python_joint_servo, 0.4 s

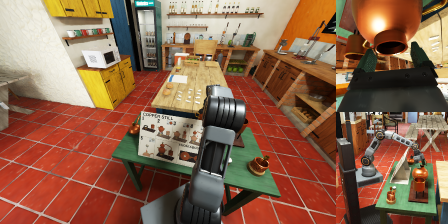R joints 42 24 88 -15 47 36, 450 -396 1013, 15 -39 -91, 94 35 0, 84. Torso joints 443. Base. Camera 18 131 1483, 71 -32 -63, -41 -91 0
arm.servo_j([0.730, 0.417, 1.543, -0.262, 0.814, 0.626])
arm.gripper.move(0.084)
torso.move(0.443)
base.move(0.000, 0.000, 0.000)

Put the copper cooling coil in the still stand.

arm.servo_j([0.838, 0.346, 1.513, -0.191, 0.890, 0.464])
arm.gripper.move(0.048)
